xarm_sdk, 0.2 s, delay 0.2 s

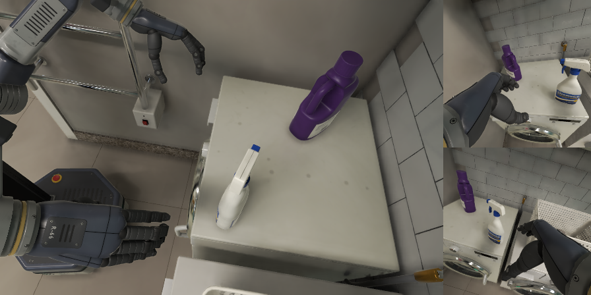R 529 -278 274, 23 37 -90, 95 -28 13, 96, tips 15 -12 123, 21 106 124, 4 106 125, -13 107 122, -28 104 102. L 599 35 281, 23 -40 -89, -96 -23 -15, 66, tips 15 -10 126, 21 -89 126, 4 -92 125, -12 -96 122, -28 -96 106. Camera 635 -407 697, 10 51 -85, 100 -5 9
right.set_servo_cartesian([528.8, -277.7, 274.4, 171.7, -24.4, 77.2])
right.set_gripper_position(850)
right.move_thumb(14.9, -12.0, 123.1)
right.move_index(21.1, 105.7, 124.2)
right.move_middle(3.9, 106.3, 125.3)
right.move_ring(-12.6, 106.7, 121.6)
right.move_little(-28.1, 104.4, 102.2)
left.set_servo_cartesian([598.8, 35.4, 281.5, -170.2, -25.7, -81.1])
left.set_gripper_position(585)
left.move_thumb(15.1, -9.7, 125.6)
left.move_index(21.0, -89.5, 126.4)
left.move_middle(4.1, -92.1, 125.4)
left.move_ring(-12.4, -96.2, 121.6)
left.move_little(-28.0, -95.7, 106.2)

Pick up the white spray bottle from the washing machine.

right.set_servo_cartesian([559.8, -257.1, 225.7, 168.7, -39.1, 70.8])
left.set_servo_cartesian([624.1, -13.6, 288.6, -164.7, -40.9, -77.5])
left.set_gripper_position(725)
left.move_thumb(15.1, 2.2, 124.2)
left.move_index(21.0, -94.9, 125.9)
left.move_middle(4.1, -95.1, 125.5)
left.move_ring(-12.5, -96.2, 121.7)
left.move_little(-27.3, -95.7, 106.9)
